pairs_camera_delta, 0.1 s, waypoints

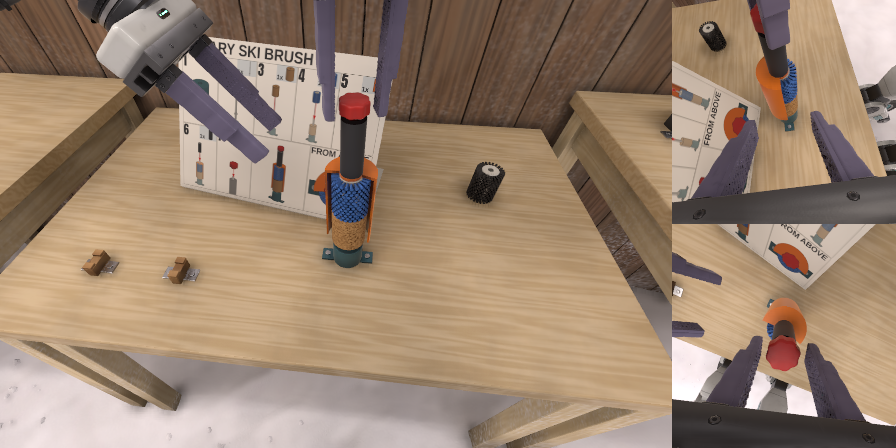R 22 -137 371, 0 66 75, 99 -13 12, 50. L -94 -116 413, 63 56 53, -11 75 -66, 62. Camera 485, 0 -66 -75

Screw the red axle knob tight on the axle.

R: position x=-1 y=+1 z=+0 rotation rx=+0.1 ry=-5.4 rz=-6.5 | L: position x=+1 y=+0 z=+0 rotation rx=+0.0 ry=+0.3 rz=+0.2
